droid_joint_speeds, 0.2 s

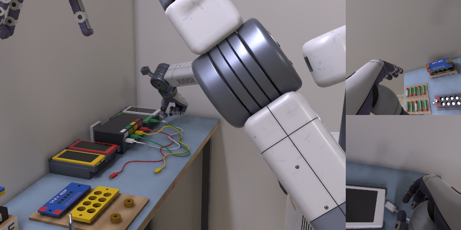R joints -21 113 -19 51 95 -64 109, 329 -893 828, 23 -19 -96, -69 -72 -2, 7, tips 17 31 106, 18 63 108, 6 43 71, -10 39 64, -21 39 57. L joints 143 -13 -85 21 94 -105 35, 529 -50 1260, 0 0 -100, -100 0 0, 96, tips 15 12 123, 21 -106 124, 4 -106 125, -13 -107 122, -28 -104 102. Torso joints 467. Base. Camera 364 593 1337, -3 -95 -32, -100 4 0

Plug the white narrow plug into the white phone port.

[-1.30, 0.10, 0.88, -0.86, 0.46, -0.49, -0.32, 0.93, 0.000, 0.000, 0.000, 0.000, 0.000, 0.000, 0.000, 0.000, 0.000, 0.000, -0.001, 0.004, 0.000, 0.000, 0.000, 0.00, 0.01, 0.00, 0.01, 0.00, 0.00, 0.01, 0.00, 0.000, 0.000, 0.000, 0.000, 0.000, 0.000, 0.000, 0.000, 0.000, 0.000, 0.000, 0.000, 0.000, 0.000, 0.000, 0.000, 0.000, 0.000, 0.00]
